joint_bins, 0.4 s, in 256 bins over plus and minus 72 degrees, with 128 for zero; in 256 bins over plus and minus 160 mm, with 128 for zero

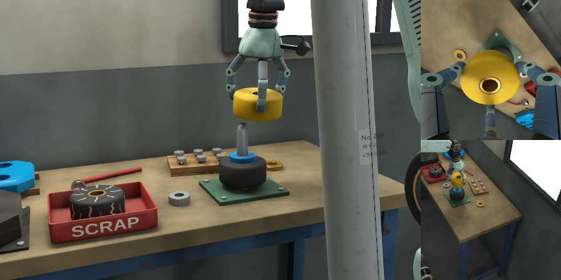R joints -7 4 92 -2 66 -93, 466 53 206, 12 1 -99, -19 98 -1, 96, tips 0 -57 147, 48 27 147, -49 27 147. Torso joints 174. Base. Camera -443 477 377, 91 -32 -25, -33 -94 -2

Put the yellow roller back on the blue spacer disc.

123 138 114 128 143 133 146 128 128 128 128 128 128 128 128 128 128 128 128 128
